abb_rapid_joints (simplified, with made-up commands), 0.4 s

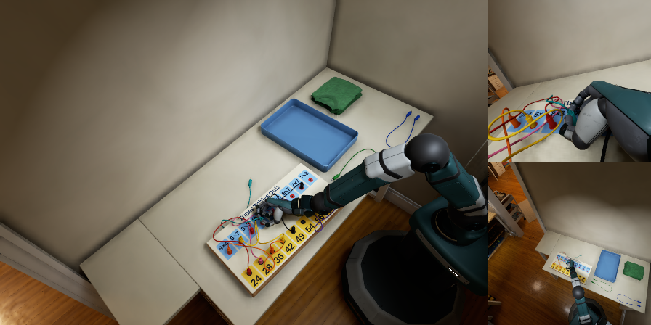R joints 35 33 115 -32 69, 614 -337 73, 84 11 -54, 12 -99 0, 0, tips 17 37 105, 18 57 107, 7 44 64. Torso joints 486. Base. Camera 826 134 1098, -22 -57 -79, -89 46 -8
MoveAbsJ [34.6,32.9,114.9,-32.2,69.1], v10, fine, tool0;
g_MoveTo 0.0;
Set_thumb [17.4,36.6,105.2];
Set_index [18.5,57.0,107.5];
Set_middle [6.7,44.1,64.3];
Set_torso [485.8];
Set_base [0.0,0.0,0.0];

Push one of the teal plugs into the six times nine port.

MoveAbsJ [34.7,35.0,116.0,-37.4,71.4], v60, fine, tool0;
g_MoveTo 0.2;
Set_thumb [20.3,51.6,96.8];
Set_index [22.4,40.9,97.8];
Set_middle [6.7,44.6,63.2];
